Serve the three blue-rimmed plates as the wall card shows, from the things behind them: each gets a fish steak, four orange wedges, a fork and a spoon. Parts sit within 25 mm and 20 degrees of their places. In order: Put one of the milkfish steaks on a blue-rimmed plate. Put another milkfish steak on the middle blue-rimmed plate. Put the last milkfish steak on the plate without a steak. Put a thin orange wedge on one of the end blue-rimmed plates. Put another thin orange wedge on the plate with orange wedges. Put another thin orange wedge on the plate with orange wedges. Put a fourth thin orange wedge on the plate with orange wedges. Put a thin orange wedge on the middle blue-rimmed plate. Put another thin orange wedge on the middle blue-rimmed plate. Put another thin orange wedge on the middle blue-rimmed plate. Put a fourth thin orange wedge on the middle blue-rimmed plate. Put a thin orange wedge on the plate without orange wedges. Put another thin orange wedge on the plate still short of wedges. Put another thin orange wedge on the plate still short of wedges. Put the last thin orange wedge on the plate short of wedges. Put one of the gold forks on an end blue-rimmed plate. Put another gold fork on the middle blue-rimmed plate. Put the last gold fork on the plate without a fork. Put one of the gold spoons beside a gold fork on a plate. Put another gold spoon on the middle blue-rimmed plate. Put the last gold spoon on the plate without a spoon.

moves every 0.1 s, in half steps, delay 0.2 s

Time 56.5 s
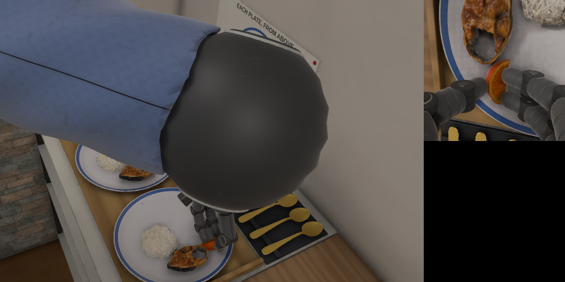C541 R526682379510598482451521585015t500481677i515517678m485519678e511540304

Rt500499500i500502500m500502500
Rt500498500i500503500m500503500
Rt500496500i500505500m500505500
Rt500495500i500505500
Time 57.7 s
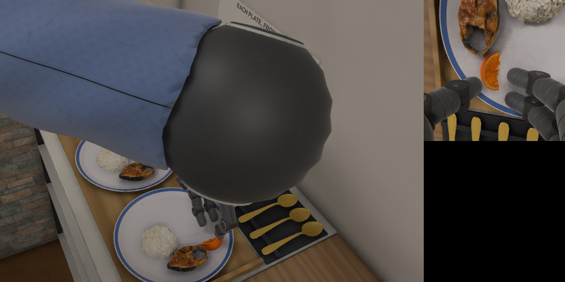C541 R524674385510598483450520585027t500474677i515524678m485524678e511539305

R458494623501494501500e525492618
R458496623503494503500e519496618
R456496623503494503500e514498618
R458496623504494502500e508500618
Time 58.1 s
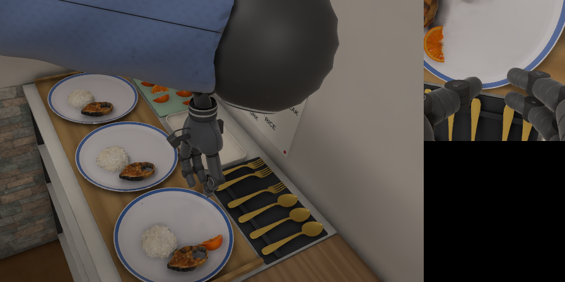C541 R517671411510598484446519582027t500474677i515524678m485524678e517537327

R457496624504494502500
R457496624504494502500
R457498624504494502500
R460496624504494502500e487504616
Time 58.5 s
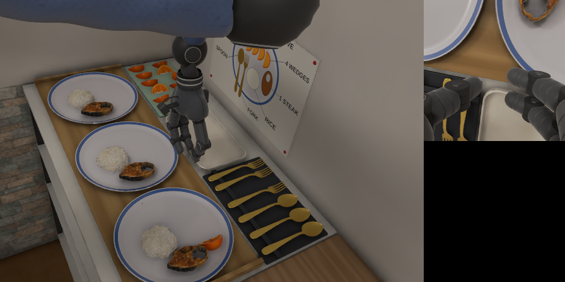C541 R508671438509599486443516580027t500474677i515524678m485524678e518536354

R458496623503494500500
R458494623503494500500
R456496623504494502500
R458498623504494502500e465508606
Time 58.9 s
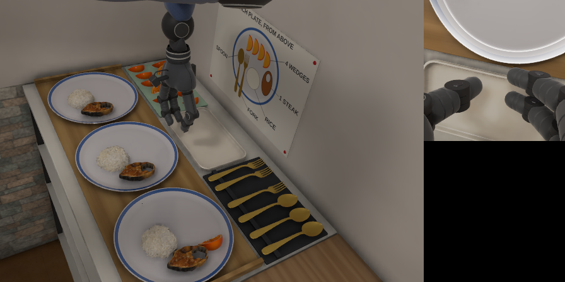C541 R500671466509599488439515578027t500474677i515524678m485524678e515537380

R459498620504494502500e460506607
R460498616504494502500
R463508602
R471512589504496499500
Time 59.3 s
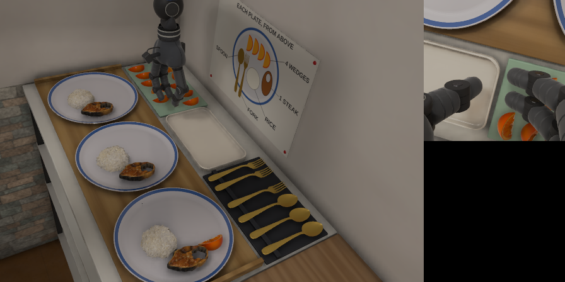C541 R491672493507599490435512575027t500474677i515524678m485524678e508538405

R478526556
R489530526
R495520507
hold
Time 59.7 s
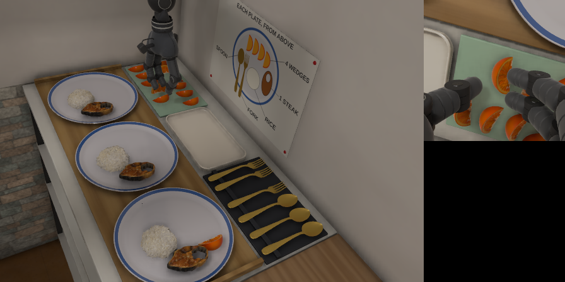C541 R486676510507599491434511574027t500474677i515524678m485524678e499543421

hold
hold
R499510499500498500500t500505500i500496500m500496500
R499524499501496501500i500495500m500495500
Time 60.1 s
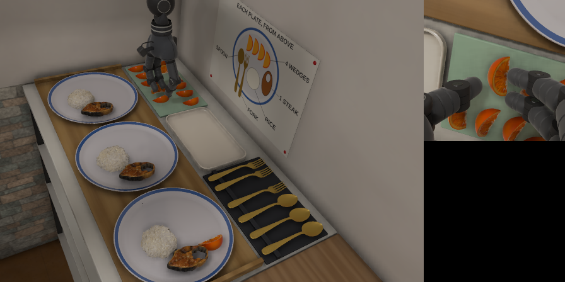C541 R486678510508599492434511574027t500474677i515524678m485524678e499545422

R499524499t500505500i500495500
R501514499t500505500i500495500m500495500e495508507
R499506499t500505500i500495500m500495500
R496500498t500505500i500495500m500495500
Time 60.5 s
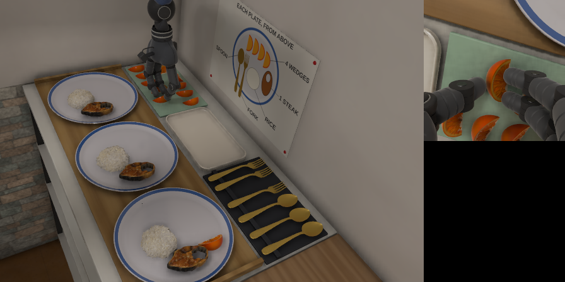C541 R486683510507600493432510573017t500480677i515519678m485519678e498547422

Rt500501500i500499500m500499500
R497498497500498500500t500504498i500498499m500498499
R497498497499492499500
R495498494499484499500
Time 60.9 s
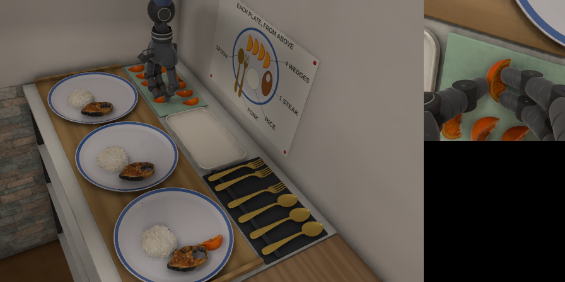C541 R486683510507600493432510573012t500482677i515517679m485516678e498547423

R493498490500470500500
R494498484500456500500
R492498483500440500500
R492500483499430499500e505476493
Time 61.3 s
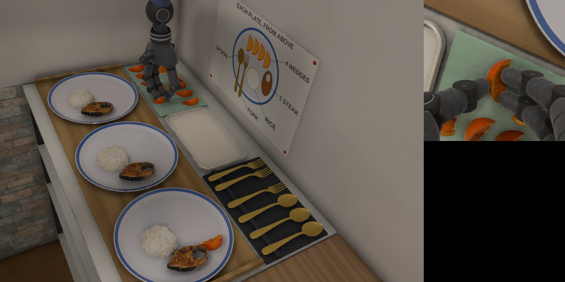C541 R486683509508599494421510560011t500483676i515517678m485516678e499546422

R492500483499426499500
R492500483500426500500
R492500483500426500500
R494500481500426500500
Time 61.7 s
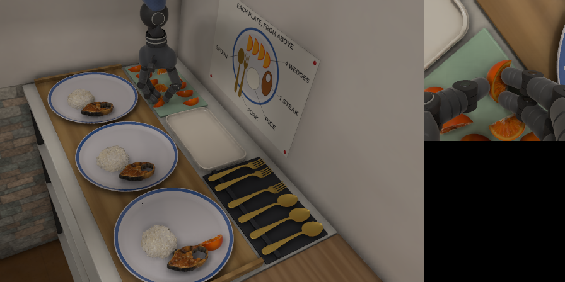C541 R484683505511599499401511512011t500483676i515517678m485516678e500540420

R492500483500436500500e512502478
R492500486500448500500
R493500487500464500500e509510481
R495500491500478500500
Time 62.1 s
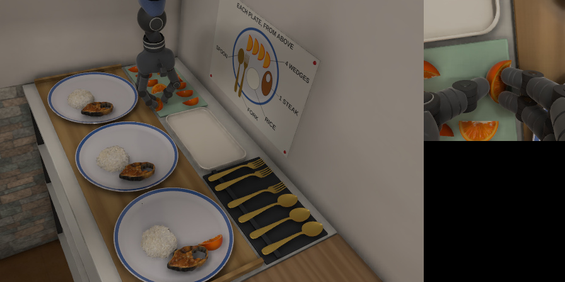C541 R483683502510599504408510462011t500483676i515517678m485516677e503537415

R496500496500490500500
hold
hold
R496502496503500494500t500502500
